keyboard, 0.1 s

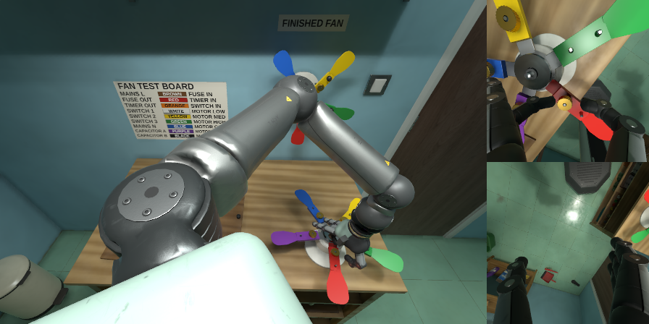R 537 333 -121, 0 100 0, -44 0 90, 126, tips 0 -75 145, 23 74 147, 0 74 147, -23 74 147. L 302 659 307, -1 100 7, 41 7 -91, 35, tips 0 27 129, 23 -101 131, 0 -25 131, -23 -103 129. Base. Head 64 42. Camera 785, 0 67 74, 100 0 0

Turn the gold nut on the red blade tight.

L> a1 r1 q12
